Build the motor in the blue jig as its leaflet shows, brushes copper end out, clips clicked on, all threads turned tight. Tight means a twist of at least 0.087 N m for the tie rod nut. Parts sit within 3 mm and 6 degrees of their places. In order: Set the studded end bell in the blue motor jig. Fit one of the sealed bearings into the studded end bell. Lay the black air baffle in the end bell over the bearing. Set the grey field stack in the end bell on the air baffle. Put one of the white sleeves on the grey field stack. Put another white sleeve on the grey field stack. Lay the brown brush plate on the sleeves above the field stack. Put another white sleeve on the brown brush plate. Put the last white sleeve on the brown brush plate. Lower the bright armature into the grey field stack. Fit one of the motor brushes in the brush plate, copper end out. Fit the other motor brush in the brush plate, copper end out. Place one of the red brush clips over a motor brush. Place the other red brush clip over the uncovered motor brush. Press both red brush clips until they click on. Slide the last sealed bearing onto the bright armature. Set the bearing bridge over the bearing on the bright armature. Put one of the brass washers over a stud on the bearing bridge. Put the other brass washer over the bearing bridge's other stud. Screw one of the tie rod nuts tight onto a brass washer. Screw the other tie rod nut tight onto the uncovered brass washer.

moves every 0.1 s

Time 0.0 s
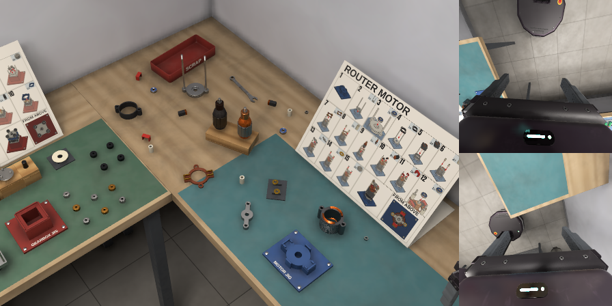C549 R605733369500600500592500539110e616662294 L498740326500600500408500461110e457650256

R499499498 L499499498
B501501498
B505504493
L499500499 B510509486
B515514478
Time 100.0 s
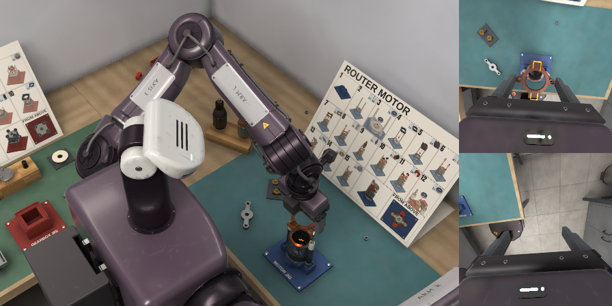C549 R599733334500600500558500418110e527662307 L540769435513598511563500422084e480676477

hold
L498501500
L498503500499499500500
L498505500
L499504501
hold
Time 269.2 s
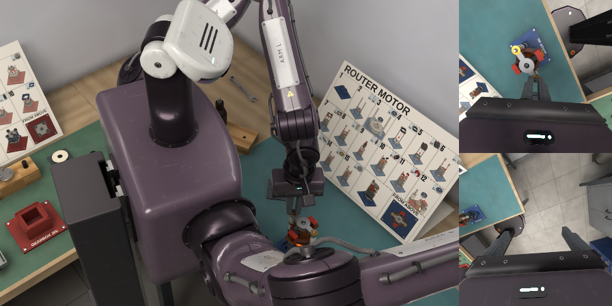C549 R593703326500600500538500407110e517632316 L534771441500600499400500497009e512647490

L498499501500557499500
L498499501500557500500
L498499501501557500500
L498499501501557499500e497489480
L498499501500554499500
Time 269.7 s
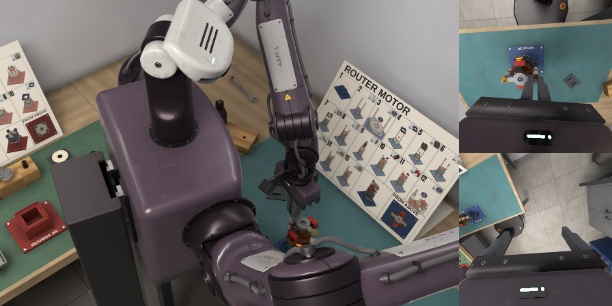C549 R593703326500600500538500407110e517632316 L534772441500600499460501592009e510640481

L498499501500534500500
hold
hold
hold
L498499501500500500510
L498499501500500500509
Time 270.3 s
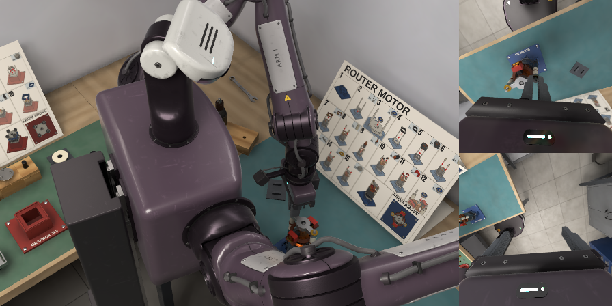C549 R593703326500600500538500407110e517632316 L534772441500600499479501598009e509639478

hold
hold
L498499501500499500500
hold
L499500500500495500500
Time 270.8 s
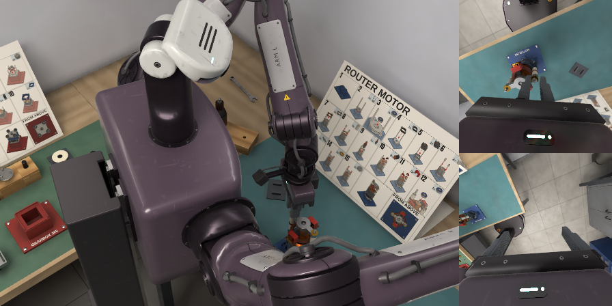C549 R593703326500600500538500407110e517632316 L534771442500600499479501598018e509639478

L499500500500475500500
L499500500500454500500e504508512
L499500500500445500500
L498499501500443500500
L498499501500443500500
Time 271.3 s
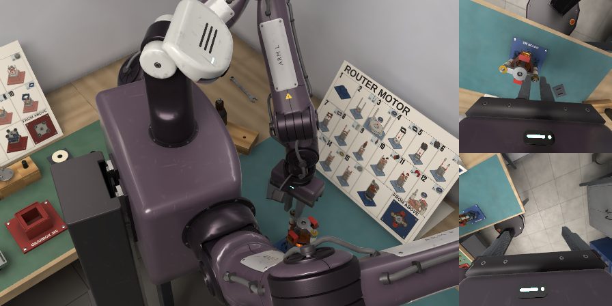C549 R593703326500600500538500407110e518632316 L534771441500600500415500553018e511643485

L498500500500443500500e505512513
L499500500500443500500
L499499500500443500500
L499499500500443500500e503513512
L499500501500442500500
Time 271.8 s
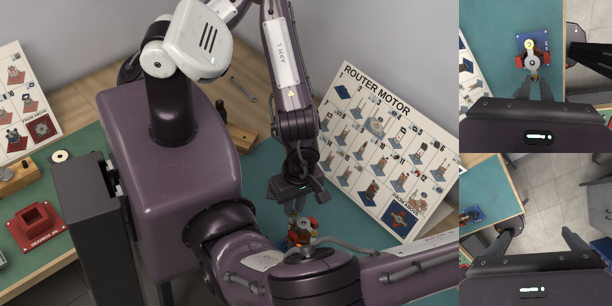C549 R593703326500600500538500407110e518632316 L534771441500600500409500459018e513650493

L498500501500443500500
L498499501500443500500e503512510
L498499500500443500500
L499500500500443500500
L499500500500443500500e502513508
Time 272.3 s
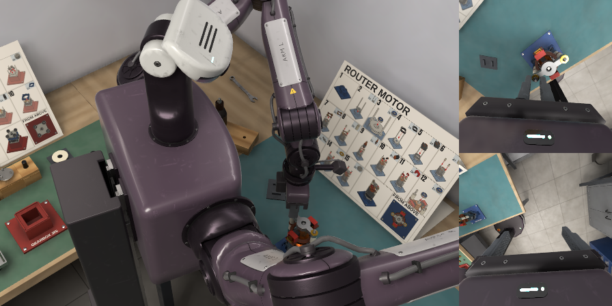C549 R593703326500600500538500407110e518632316 L534772441500600500505500400018e515658499

L499499500500443500500
L498499501500443500500
L498500501500442500500e502513507
L499500500500443500500
L499500500500443500500
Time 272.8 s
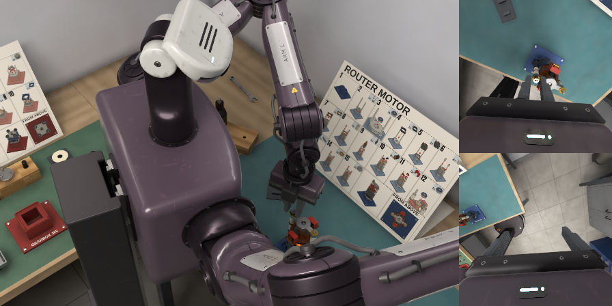C549 R593703326500600500538500407110e518632316 L534771442500600500586500449018e515665503

L498500500500443500500e501511506
L498499501500443500500
L499499501500443500500
L499500501500446500482e501511504
L498500501500466500500
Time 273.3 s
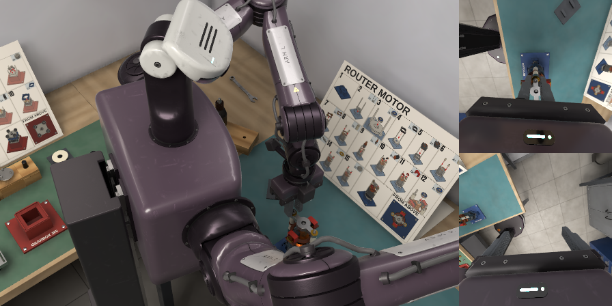C549 R593703326500600500538500407110e517632316 L534772442500600500580500560018e516672506

hold
hold
hold
hold
hold
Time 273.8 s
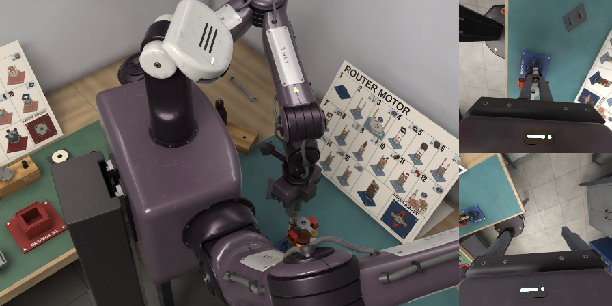C549 R593703326500600500538500407110e517632316 L534772442500600500574500567010e516672506

hold
hold
hold
L499499500499504500500
L499499500500524500500
L499500500500545500500
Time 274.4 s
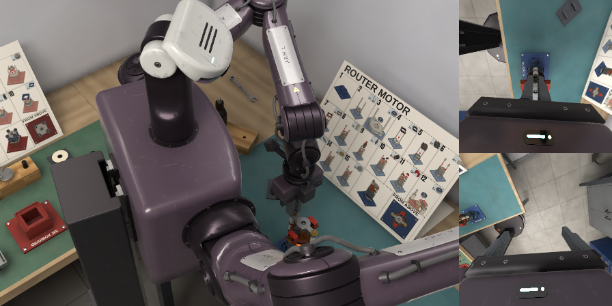C549 R593703326500600500538500407110e517632316 L534772442500600500589500546009e516671506

L498499500500555500500e500487494
L498499500500557500500
L498499500500557500500
L498500500500557500500e500487493
L497500500500557500500
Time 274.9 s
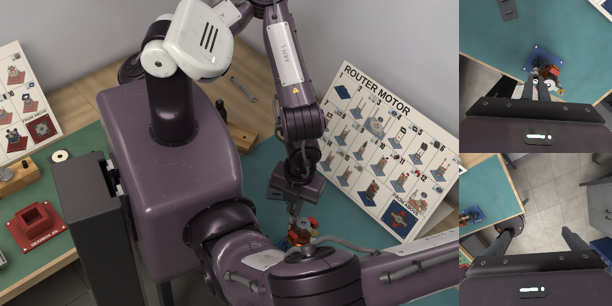C549 R593703326500600500538500407110e517632316 L534772442500600500583500444009e515665503

L497500500500557499500
L497500500500557500500e499487492
L497500500500557500500
L497500501500556500500e499488491
L497500501500556500500
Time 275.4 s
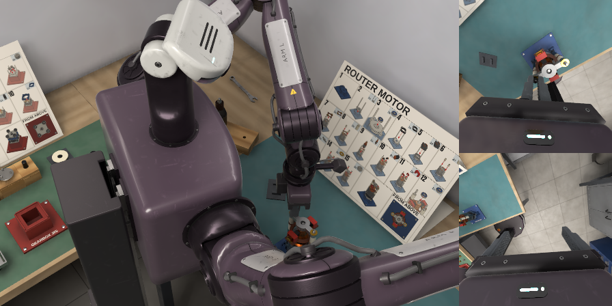C549 R593703326500600500538500407110e517632316 L534772441500600500500500400009e515657498

L497500501500557500500e498486489
L497500501500557500500
L497499501500557500500
L497499501500557500500e498487487
L498499501500557500500
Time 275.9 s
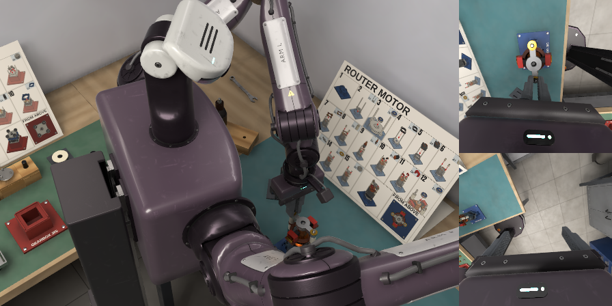C549 R593703326500600500538500407110e517632316 L534772441500600499407500463009e513650492

L498499502500557500500
L498499502500557500500e498488485
L498499502501557499500
L498500502501557499500
L499500502500556499500
